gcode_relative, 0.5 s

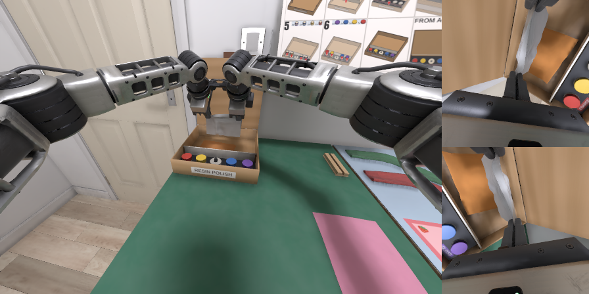R 652 -35 162, 58 -9 -81, 80 -12 58, 2. L 669 82 162, 58 -8 -81, -80 12 -58, 2. Base. Head 3 33. Camera 129 5 365, 84 4 -55, 5 -100 0

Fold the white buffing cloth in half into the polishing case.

T1 G91 G1 X47.1 Y-6.9 Z-33.4 A-0.8 B-3.8 C0.1 S4.4
T2 G91 G1 X47.3 Y-7.2 Z-32.5 A-0.7 B-3.9 C0.0 S1.6
